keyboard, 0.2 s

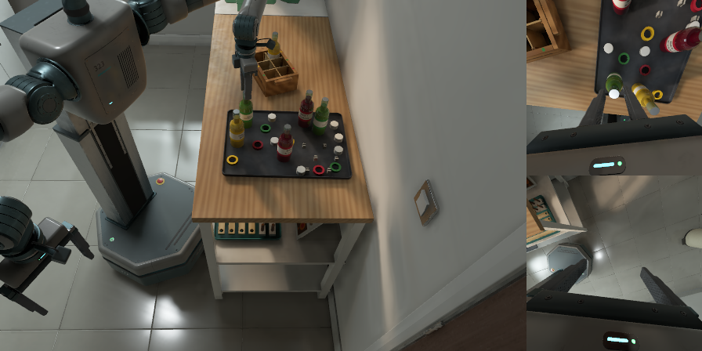R -403 790 288, 0 100 0, -45 0 -90, 128. L -30 903 1050, 0 100 1, 28 0 -96, 42. Base. Camera 1941, 3 80 59, 100 -4 0

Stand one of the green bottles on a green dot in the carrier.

L> f13
